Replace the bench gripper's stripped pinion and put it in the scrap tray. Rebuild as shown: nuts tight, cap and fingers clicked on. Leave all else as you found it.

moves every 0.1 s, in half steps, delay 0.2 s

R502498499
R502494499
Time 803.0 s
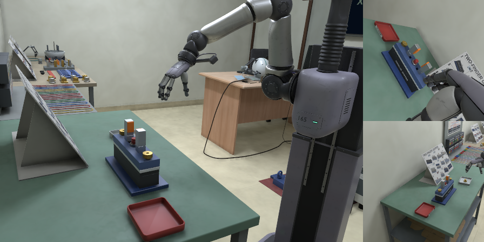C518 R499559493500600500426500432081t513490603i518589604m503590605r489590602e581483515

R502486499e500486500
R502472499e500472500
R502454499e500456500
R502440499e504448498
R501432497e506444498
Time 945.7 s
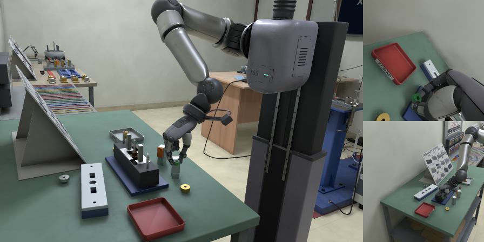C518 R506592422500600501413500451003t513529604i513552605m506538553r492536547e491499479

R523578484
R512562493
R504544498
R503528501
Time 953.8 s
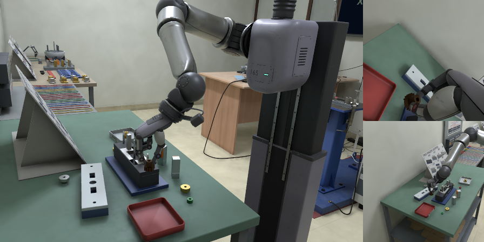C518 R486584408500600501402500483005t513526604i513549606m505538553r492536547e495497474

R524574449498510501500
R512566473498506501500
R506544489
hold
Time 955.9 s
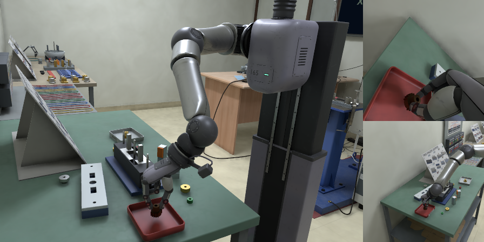C518 R490604397500600500400500491005t513526604i513549606m505538553r492536547e505517462

hold
hold
R501500502
hold
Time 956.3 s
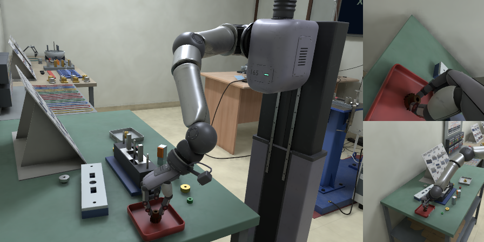C518 R490605397500600500400500491005t513526604i513549606m505538553r492536547e506518461

hold
hold
R500498500t500506499i501494498
Rt500501500i500500501
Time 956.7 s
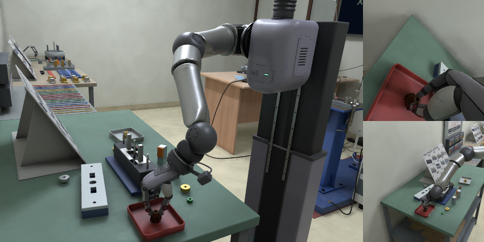C518 R490605397500600500400500491005t513526604i513549606m505538553r492536547e506518462

Rt500499500i500502500
Rt500498500i499503500
Rt500496500i499503499
Rt500492499i499510499m500500502r500499502
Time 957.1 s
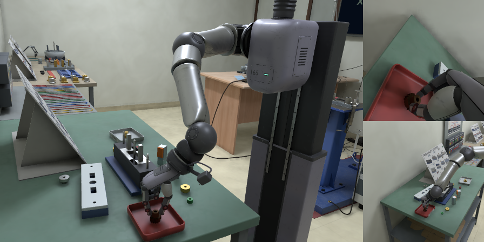C518 R489605397500600500400500491009t513524605i513552606m505538553r492536547e506518462

Rt500493500m500499505r500499504
Rt500497500i500506500m500499504r500499505
R503494501m500498504r500499505
R501472502m500500505r500499504
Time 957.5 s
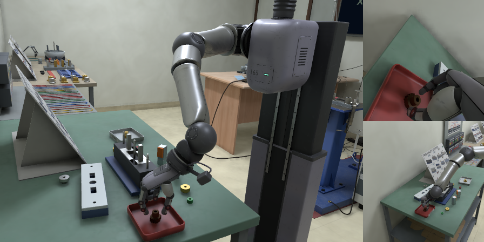C518 R489605397500600500400500491019t513517604i512560605m505537557r492534551e506518462

R501446506
R495418524r500500502
R489402546500502500500
R480402576m500500501
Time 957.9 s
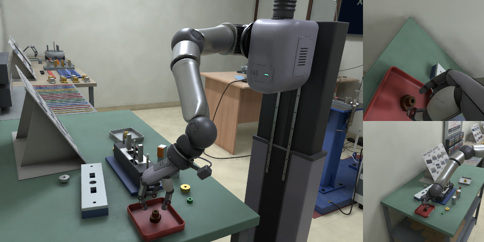C518 R489599398500600500400500491019t513518604i513561606m505537561r492534555e504513463

R474410598
R471426615502502499500
R467438627502504499500
R465452632e450438613
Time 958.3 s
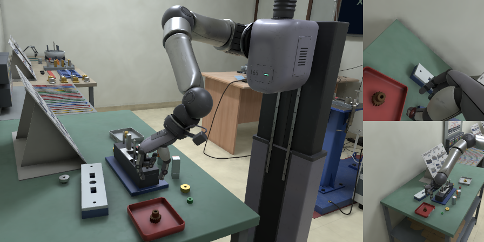C518 R485585411499600500400499491018t513518604i513561606m505537562r492534556e495498474

R465460637502504499500e455448619
R465470637502504499500
R464476639
R464482639500504500500
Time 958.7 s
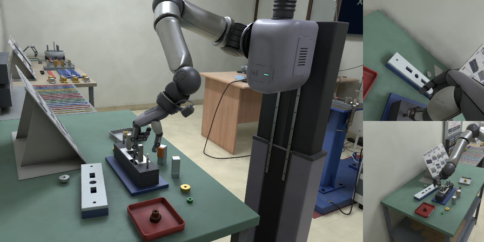C518 R479578432500600500400500493018t513518604i513561606m505537562r492534556e488488492

R464486639
R464492639500504500500
R466496639e500500643
R466500639502504499500e509510648
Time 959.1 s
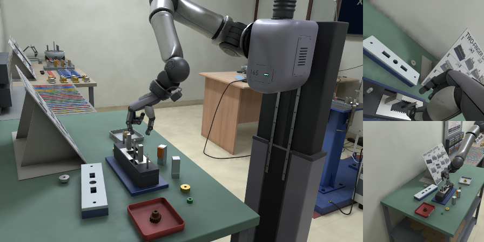C518 R472575454500600500400500495018t513518604i513561606m505537562r492534556e485484512

R466504639502504499500e519520653
R465510637e531530654
R465514637500504500500
R465520637
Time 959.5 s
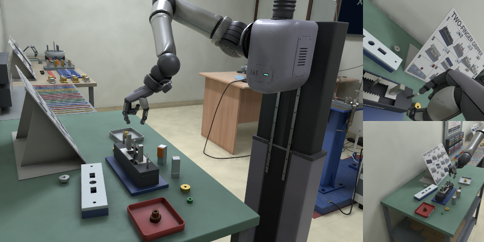C518 R466576476500600500400500497018t513518604i513561606m505537562r492534556e487486537

R467528631e561530624
R470536628502502499500e552486567
R469542626503504501500e538446517
R466552625e519442488
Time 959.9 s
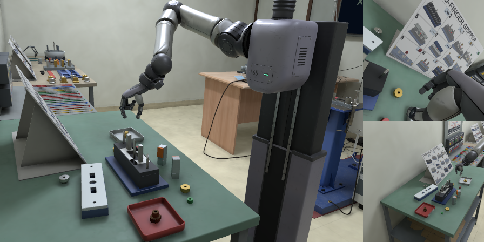C518 R460580497500600499400500498018t513518604i513561606m505537562r492534556e495491557

R467558623e506456478
R473566605502504499500e490490481
R480570585e481516486
R487568556e480536498
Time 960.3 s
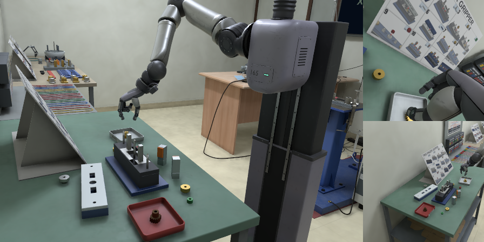C518 R455589515500600500400500500018t513518604i513561606m505537562r492534556e497484555

R493560534
R497540514
hold
hold
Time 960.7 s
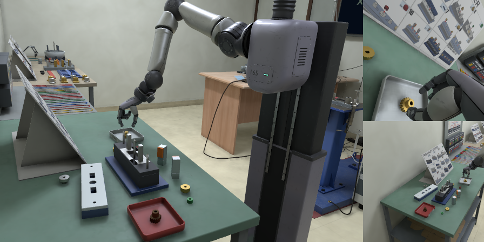C518 R453598523500600500400500501018t513518604i513561606m505537562r492534556e494489555

hold
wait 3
R502500495
hold
hold
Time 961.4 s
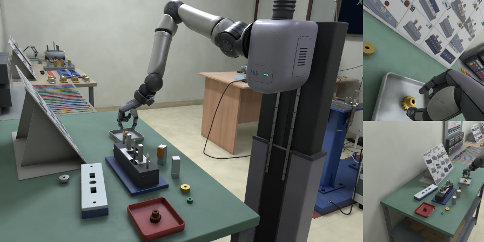C518 R453599523500600500400500501018t513518604i513561606m505537562r492534556e494491556

hold
hold
R496504506
R492512512
R490526513
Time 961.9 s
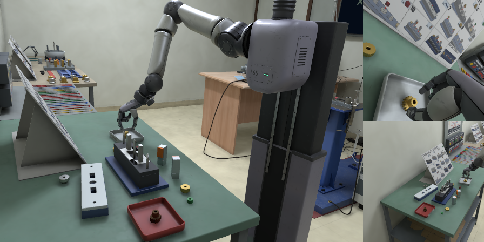C518 R453600522500600500400500501018t513518604i513561606m505537562r492534556e494491556

R494534507
R497528503
R500516500
hold
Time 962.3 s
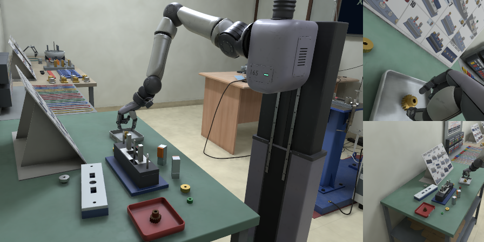C518 R451604524500600500400500501018t513518604i513561606m505537562r492534556e494496557

hold
hold
Rt500505500i500494500
hold
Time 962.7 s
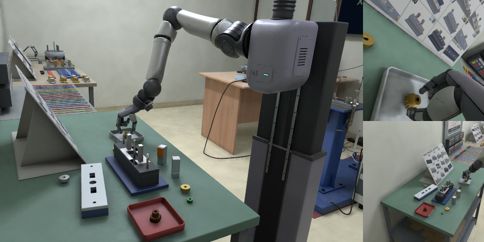C518 R451605524500600500400500501018t513518604i513561606m505537562r492534556e494497558

Rt500505500i500494500
Rt500504500i501494500
Rt500504500i501494500
Rt500504500i501494500
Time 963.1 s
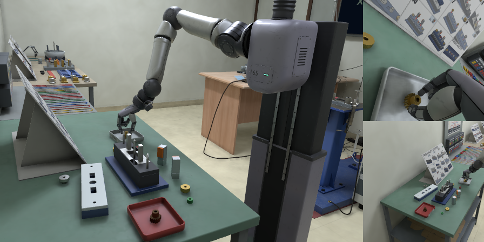C518 R451605524500600500400500501010t513523604i513554606m505537562r492534556e494497558

Rt499504500i500495500
Rt500502499i500495498
Rt500507498i501492497m500500498r500500498
Rt501511496i502488495m500500497
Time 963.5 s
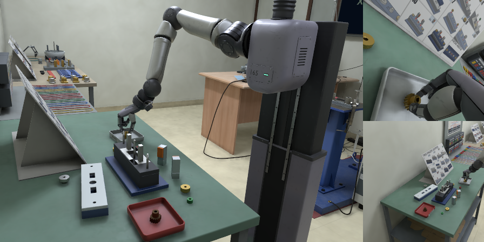C518 R451605524500600500400500501006t513525605i513550606m505537562r492534556e494497558

R501490497t501512496r500500497
R501474497t501513496m500500497
R503450492r500500498
R504430485500498500500t501512497m500500497r500500498
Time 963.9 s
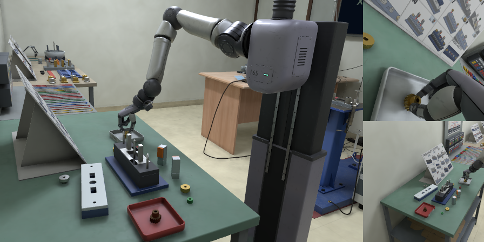C518 R451603524500600500400500501005t513526604i513549605m505537559r492534552e494495557

R510416463500492500500r500500498
R517412434500486500500e513418460
R524416407500480500500m500500498r500500498
R528426388500476500500
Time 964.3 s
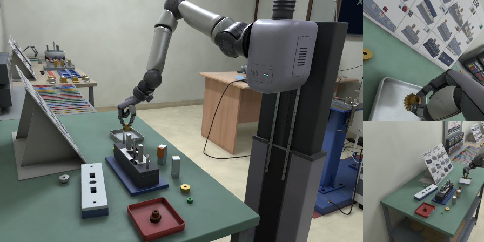C518 R452593520500600500400500498005t512526604i513549605m506537557r492534550e495483552

R532436376500474500500
R535446368500472500500m500500498r500501498
R536454365500472500500e493464423
R537460362499472498500e493470418
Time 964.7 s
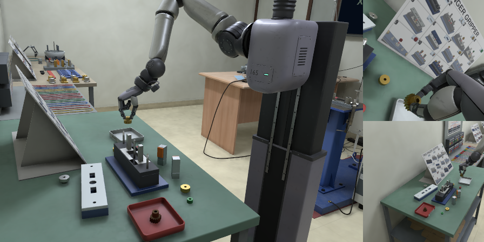C518 R457582502499600500401499485005t512526604i513549605m506537555r492534549e495474542

R535464363499470498500e494474414
R536468361499470498500t502512496m500501499r499501499e495476406
R537474362500470500500e498482403
R536480365500472500500e500488404
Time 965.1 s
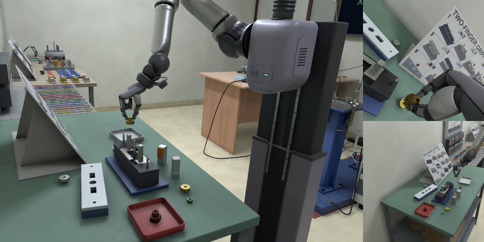C518 R462576481500600500405500469005t513526604i513549605m506537553r492535547e494469528

R534488375500474500500e501496410
R530496392500478500500e500502419
R524506414498482501500e497510436
R516516441498486501500
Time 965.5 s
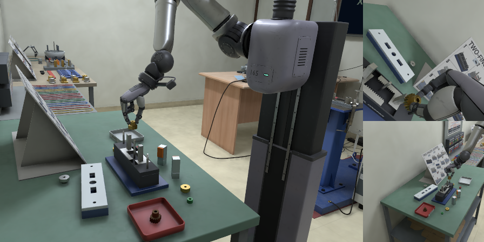C518 R468574459500600501411500455005t513526604i513549605m506538553r491536547e494468513

R511520465
hold
hold
hold
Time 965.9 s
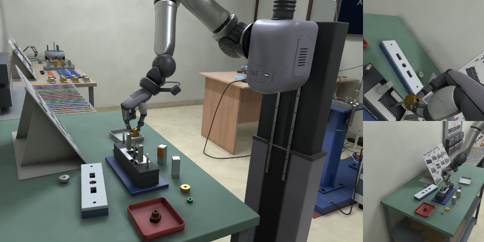C518 R469577453500600500413500451005t513526604i513549605m506538553r491536547e493471507

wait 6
R504500498
R504502498
R504506498
R504508498
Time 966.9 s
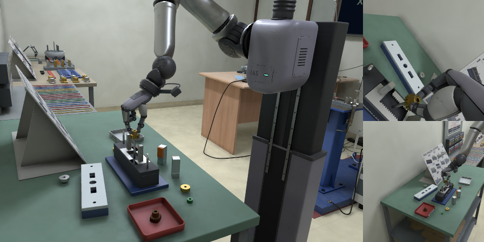C518 R469577453500600500413500451005t513526604i513549605m506538553r491536547e493471507

R504512498
R502512499
R502510499
hold
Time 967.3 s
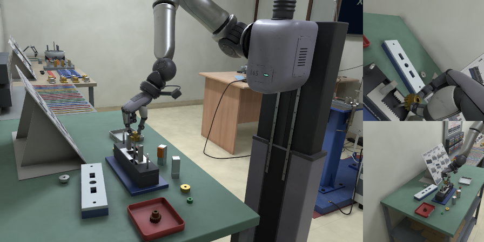C518 R469579453500600500413500451005t513526604i513549605m506538553r491536547e492473506

hold
hold
hold
R504512498
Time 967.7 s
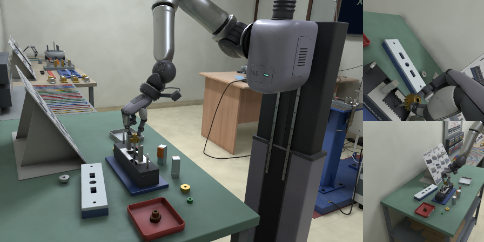C518 R469580453500600500413500451005t513526604i513549605m506538553r491536547e491473506

R502526499
R502540499
R502546499
R502548499
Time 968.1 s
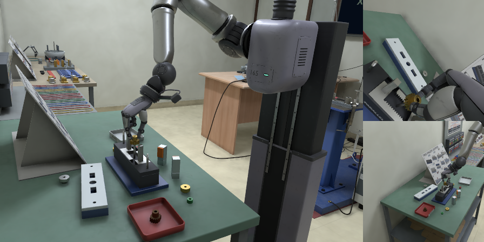C518 R469584453500600500413500451005t513526604i513550605m506538553r491536547e490476506

R502548499500500500500
R504544498
R502534499
R504522498t500511497i502488496r500501500
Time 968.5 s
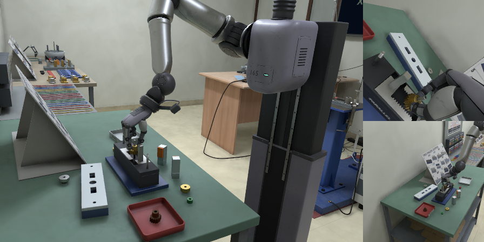C518 R469592453500600500413500451005t513526604i513550605m506538553r491536547e486483504

hold
hold
hold
hold
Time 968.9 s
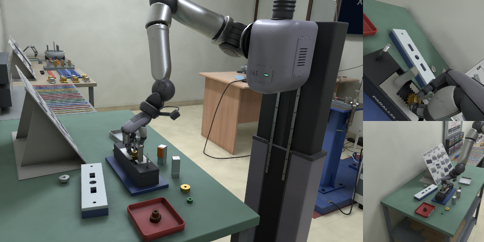C518 R469594453500600500413500451005t512526604i513549605m506538552r491537547e485485503

R502498499t501506498i501494498
Rt501500500i500499500
Rt500498500i500501500
Rt500497500i500503500
Rt500496500i500504500
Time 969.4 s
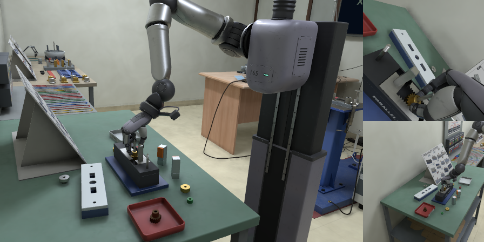C518 R469593453500600500413500451008t513524604i513551606m506538552r491537547e485485503

Rt500493500i500510500m500500502r500499502
Rt500495500m500497504r500498505
Ri500505499m500499509r501498505
Rm500499506r501498506
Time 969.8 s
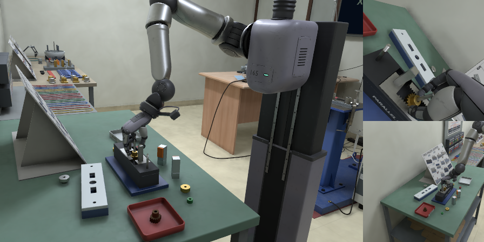C518 R469593453500600500413500451017t512519604i513559606m506537554r491535549e485485503

R502490499m500500506
R502466499m499501506r500500503
R504442498m499501507e520452516
R504422498m500501502e530434520
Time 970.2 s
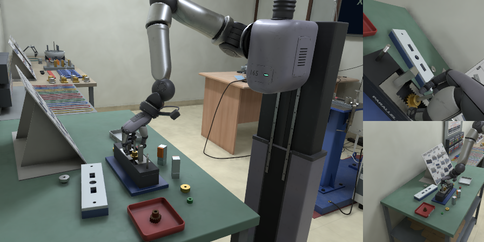C518 R469592453500600500413500451018t512518604i513560605m505536563r492534554e486484503

R510418493m500500499e537432515
R523428482
R543446464m500500498
R569472442m500500498
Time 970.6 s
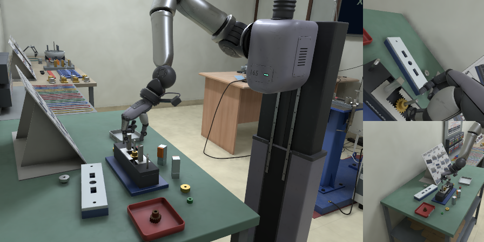C518 R470580452500600500413500451018t512518604i513560605m505537564r492534555e491474506

R589494423
R602516413
R609532408
R609546408
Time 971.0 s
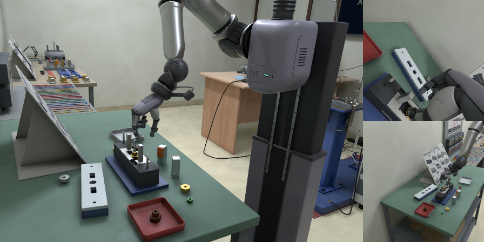C518 R484578440500600500413500451018t512518604i513560605m505537562r492534555e496472495

R607556409e527562391
R602568413
R594576421
R582582432
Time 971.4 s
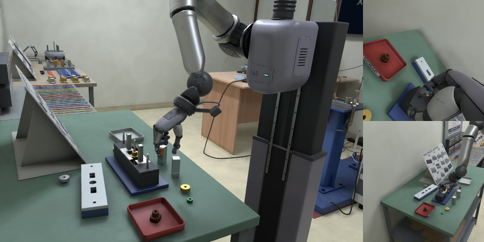C518 R500587426500600500413500451018t512518604i513560605m505537562r492534555e501480477

R565582448
R544574466
R526562480
R513540490
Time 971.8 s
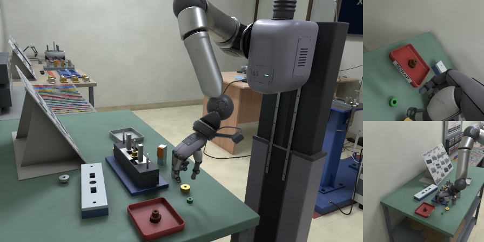C518 R510600418500600501413500451018t512518604i513560605m505537562r492534555e506493465

hold
hold
hold
hold
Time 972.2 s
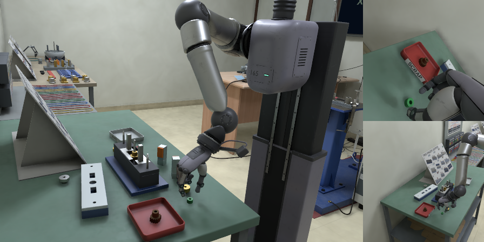C518 R511604417500600500413500451018t512518604i513560605m505537562r492534555e507497463

R501510502
R501520502
R501528502
R501530502
R501522502
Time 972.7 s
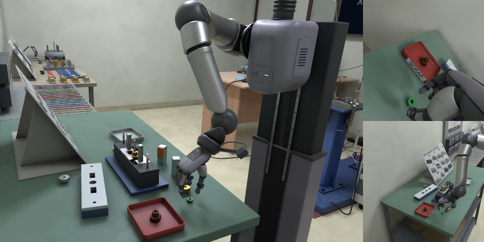C518 R511606418500600500413500451018t512518604i513560605m505537562r492534555e507500462

hold
hold
hold
hold
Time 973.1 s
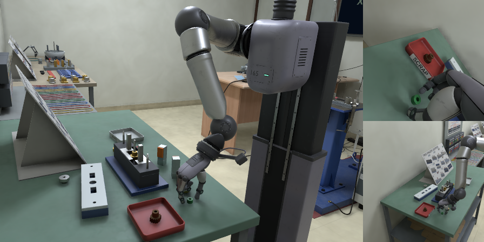C518 R511609418500600500413500451018t512518604i513560605m505537562r492534555e507502462

Rt500505500i499497500
hold
Ri500497500
Rt500504500i500496500
Rt500504500
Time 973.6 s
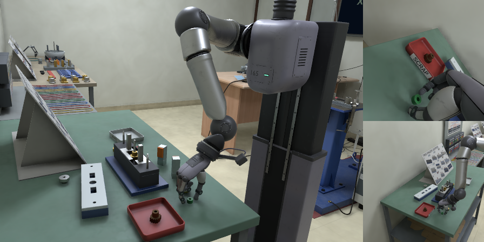C518 R511609418500600500413500451012t512522604i513558605m505537562r492534555e507502462

Ri500497500
Rt500503500i500496500
Rt500504500
Ri500496500
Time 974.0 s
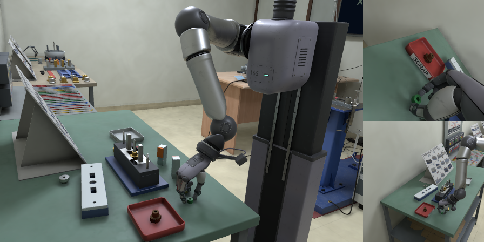C518 R511609418500600500413500451007t513526604i513554605m505537562r492534555e507502462

Rt500500499i500499500
Rt501504499i501495499m500500499
Rt501509497i502491497m500500497r500500498
Rt501512496i502488496
Rm500500497r500500498
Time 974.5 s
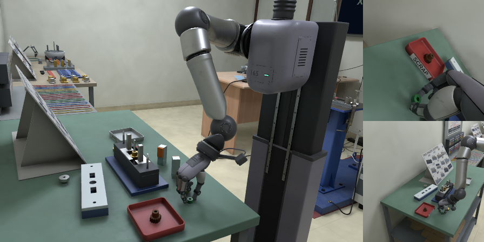C518 R511609418500600500413500451005t513527604i513552605m505537562r492534555e507502462

R500490500t501512496m500500497r500500498
R500472500t501511497r500500498
R494446507m500500497r500500498
R483418516r500500498
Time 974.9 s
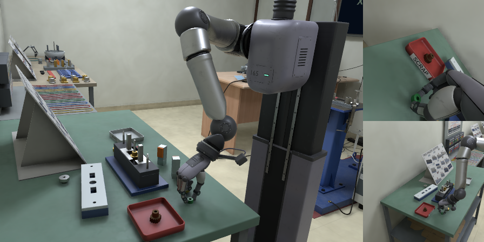C518 R511608418500600500413500451003t513528604i513552605m505537558r492534552e507501462

R464402533
R445396550m500500498r500500498
R428402565
R414412578m500500498r500501498
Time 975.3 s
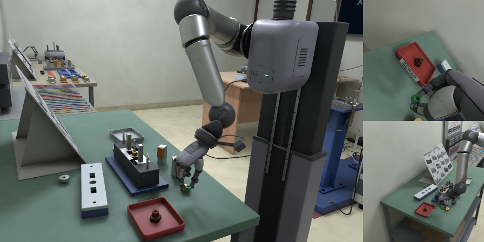C518 R506595422500600500413500451003t513528604i513552605m505537555r492534550e504488468

R406424586
R400436592e464438620
R398448593
R398462593m500501499r500501499
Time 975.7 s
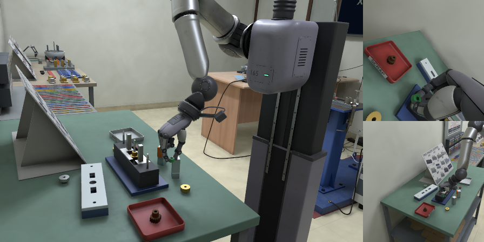C518 R493583432500600500413500451003t513528604i513552605m505537553r492535548e499475485

R406474586
R417488576
R436502560
R454518541
